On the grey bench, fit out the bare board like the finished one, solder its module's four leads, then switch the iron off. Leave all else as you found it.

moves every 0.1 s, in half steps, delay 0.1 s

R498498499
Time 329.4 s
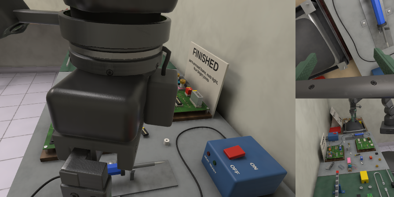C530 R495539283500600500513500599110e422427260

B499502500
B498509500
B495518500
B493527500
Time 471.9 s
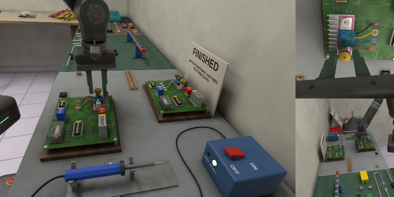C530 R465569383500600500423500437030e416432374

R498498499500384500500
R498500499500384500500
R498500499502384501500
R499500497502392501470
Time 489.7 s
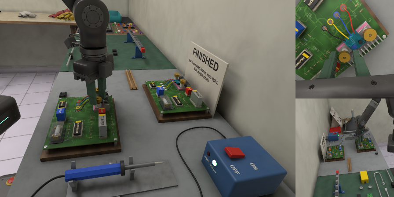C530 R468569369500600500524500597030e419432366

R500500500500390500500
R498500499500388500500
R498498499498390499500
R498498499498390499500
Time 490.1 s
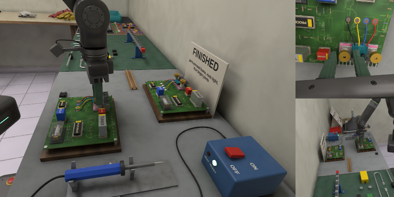C530 R468569369500600500435500576030e419432367

R498500499500390500500
R498500499500390500500
R498498499500390500500
R498498499500390500500
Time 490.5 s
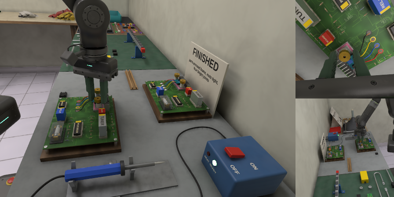C530 R468569369500600500400500502030e419432367

R501498498500390500500
R499500497500390500500
R498500499500390500500
R498498499500390500500
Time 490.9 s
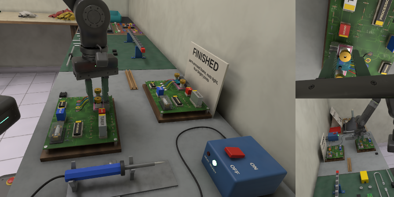C530 R468569369500600500425500434030e419432367

R498498499500390500500
R498500499500414500470
R498500499500458500500
hold
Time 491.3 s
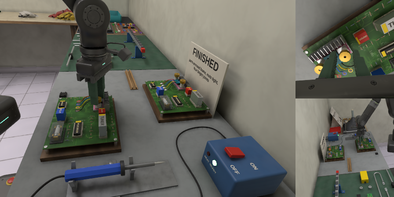C530 R468569369500600499486499401029e419432367

hold
hold
hold
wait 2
R500498500503548499500
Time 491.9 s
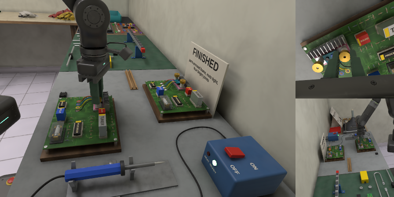C530 R468569369500600499486499401019e419432367

R500498500503594499500
R500498500500610500500
R500498500500610500500
R500498500500610500500
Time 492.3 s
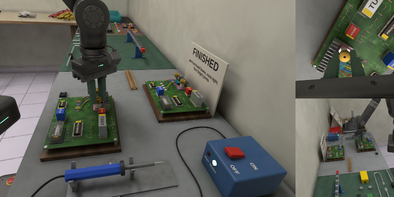C530 R468569369500600500415500448019e419432367

R498498499500610500500
R498498499500610500500
R498498499500610500500
R498498499500610500500
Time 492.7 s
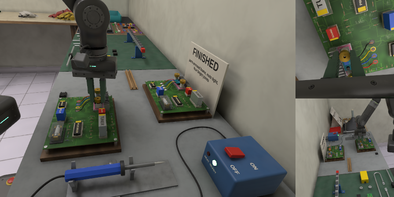C530 R468569369500600500402500519019e419432367

R498498499500610500500
R498498499500610500500
R498498499500612500500
R497498501500612500500
